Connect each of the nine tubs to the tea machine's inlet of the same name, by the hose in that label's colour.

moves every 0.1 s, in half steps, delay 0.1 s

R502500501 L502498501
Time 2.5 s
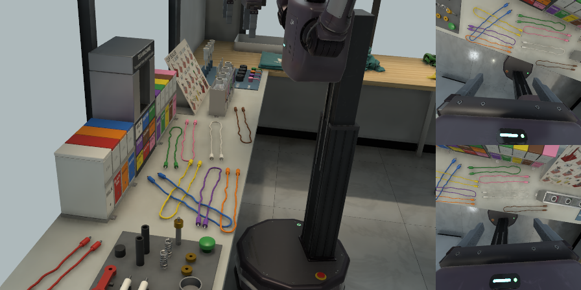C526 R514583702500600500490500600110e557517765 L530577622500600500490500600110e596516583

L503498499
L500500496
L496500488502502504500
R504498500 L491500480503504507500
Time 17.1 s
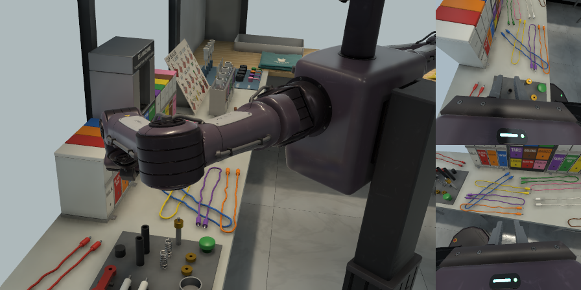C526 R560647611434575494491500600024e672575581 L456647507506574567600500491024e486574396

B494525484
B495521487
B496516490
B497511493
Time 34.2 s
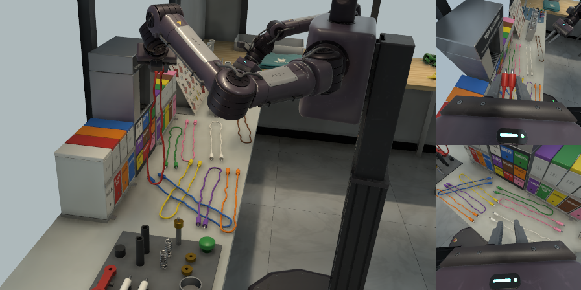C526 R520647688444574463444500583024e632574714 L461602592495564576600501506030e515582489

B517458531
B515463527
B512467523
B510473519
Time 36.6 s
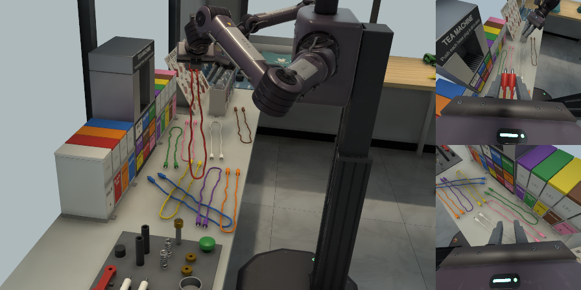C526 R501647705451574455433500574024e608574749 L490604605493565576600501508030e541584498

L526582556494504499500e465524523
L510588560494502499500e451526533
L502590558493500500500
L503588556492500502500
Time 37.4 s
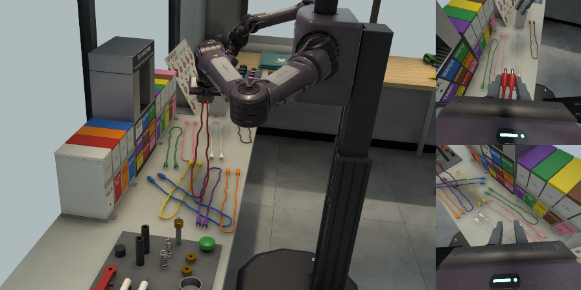C526 R501647705451575455433500574024e608574748 L497641630498572569600500503030e525598512

L500590557493498500500
L501590555493500500500e473538563
L501588555493500500500e476534562
L500588557492500502500
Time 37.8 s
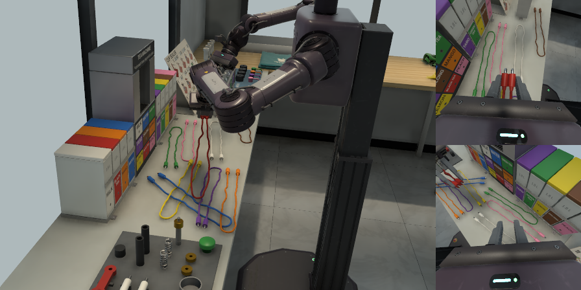C526 R501647705451575455433500574024e608574749 L497662643498577564600500503030e518607526

L501588555492500502500
L500584554494500501500
L500580549496500500500
L500572545496500500500
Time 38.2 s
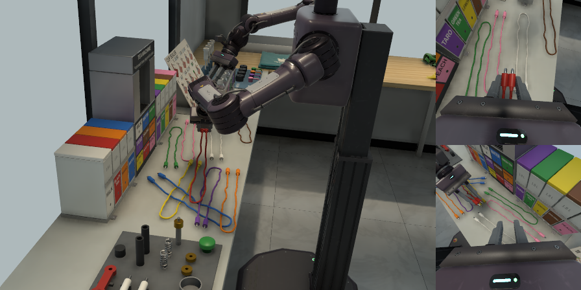C526 R501647705451575455433500574024e608574748 L497681656498580560600500503030e514616541

L501564540
L502556534497500501500
L503550530e501514548
L502544527e504512543
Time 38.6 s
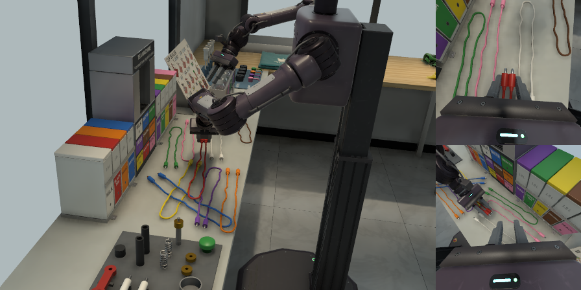C526 R501647705451575455433500574024e608574748 L497696666499582558600500502030e515622554

L501540524e506514539
L501530517
L500520512
L502508504
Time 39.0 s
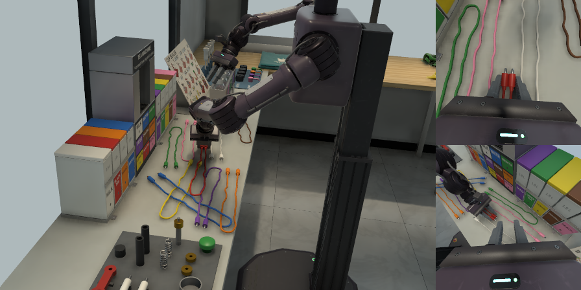C526 R501647705451575455433500574024e608575748 L497705671498582557600500502030e516625562

L503500499
hold
L501498498
hold
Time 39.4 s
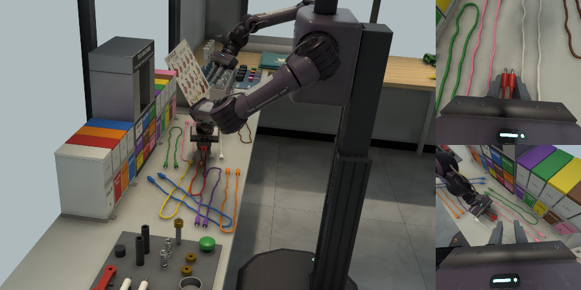C526 R501647705451574455433500574024e608574748 L497707672498582557600500502030e516625563

hold
L501498498
L500498500
hold
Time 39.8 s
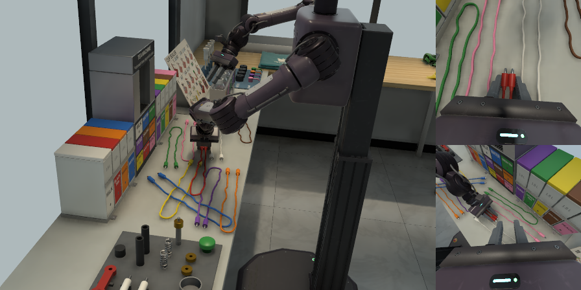C526 R501647705451574455433500574024e608575748 L497707672498582557600500502030e516625563

hold
hold
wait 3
L501498498500500500510
hold
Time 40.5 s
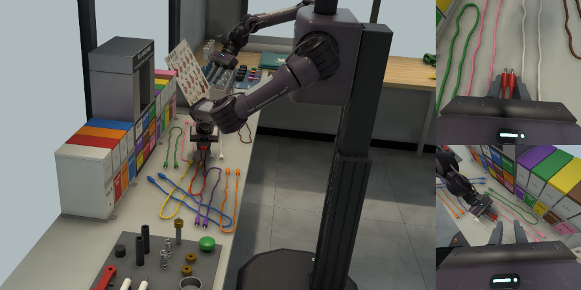C526 R501647705451574455433500574024e608575748 L497707672498582557600500502030e516625563

hold
hold
hold
hold
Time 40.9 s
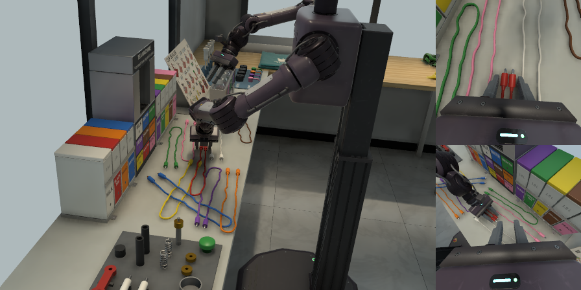C526 R501647705451574455433500574024e608575748 L497707672498582557600500502040e516625563

hold
hold
L502484497500500500484
L502464497
L501436498
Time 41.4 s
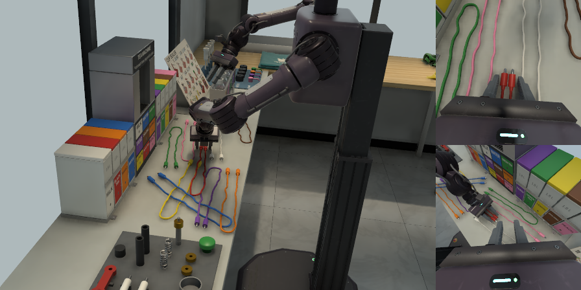C526 R501647705451574455433500574024e608575748 L497705672498582557600500502040e516625563

L497420501
L491440499
L488476500
L494508499
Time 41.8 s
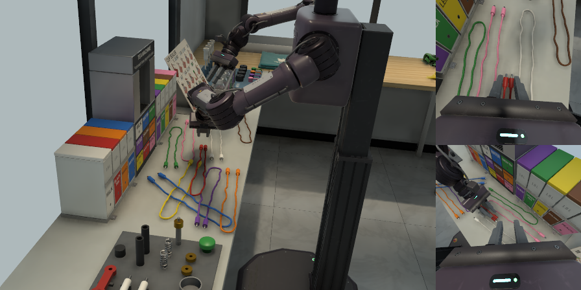C526 R501647705451574455433500574024e608574748 L496692672498582557600501502024e513621560

L498524499
L501520498
hold
hold
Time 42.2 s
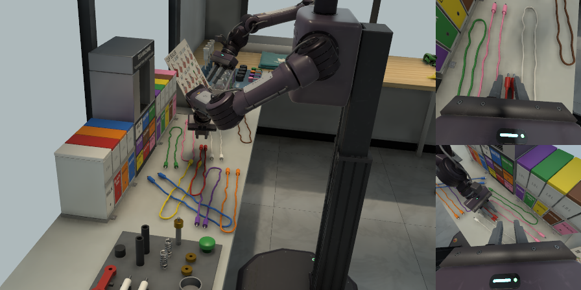C526 R501647705451574455433500574024e608575748 L495695673499582557600500502024e514622561

hold
hold
L502504489500502500487
L501512479e499496490
L501526468501504498500
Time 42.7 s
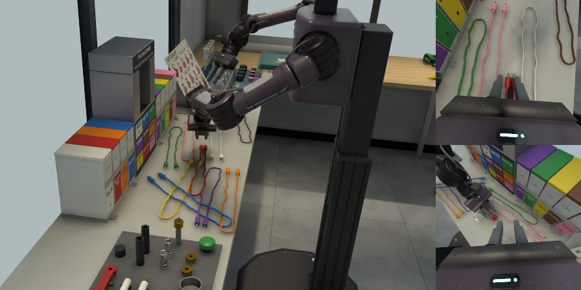C526 R501647705451574455433500574024e608574748 L495696672499582557600500502024e514622561

L500534465
L500538474500502500500
L501534491502502501537
L501526498
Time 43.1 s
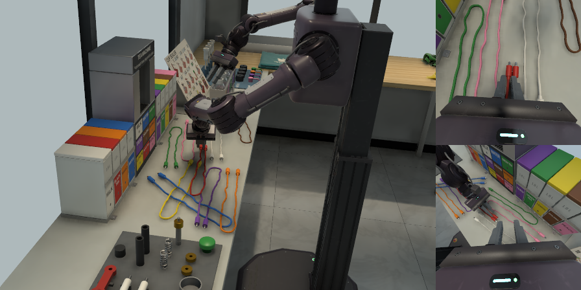C526 R501647705451575455433500574024e608574749 L494703666501582557600499500011e515623557

L503516499500500500500
L501506498
hold
hold
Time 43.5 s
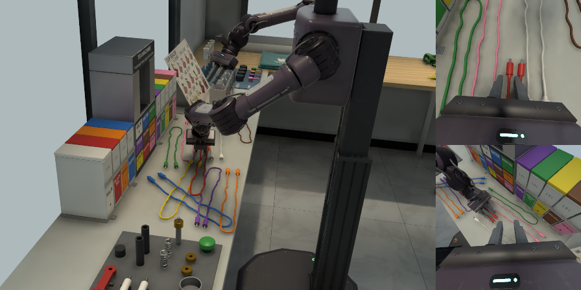C526 R501647705451574455433500574024e608574749 L494707666501582558600500499031e516624558

L501498498500500500478
hold
hold
hold
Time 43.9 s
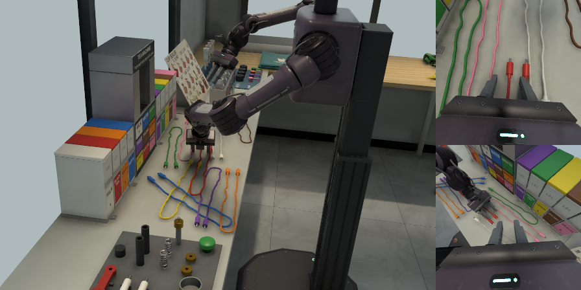C526 R501647705451574455433500574024e608574749 L494707666501582558600499499048e516624558

hold
hold
hold
L504498505
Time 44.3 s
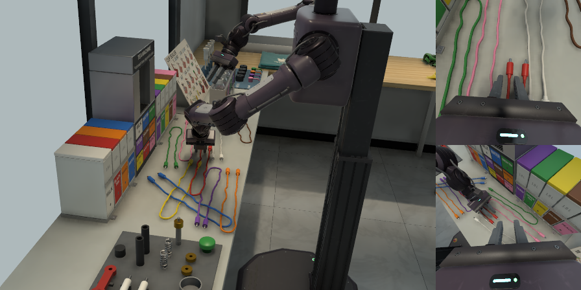C526 R501647705451574455433500574024e608574749 L494707666501582558600500499024e516624558

L503498514
L503500518
L504500521
L505498519
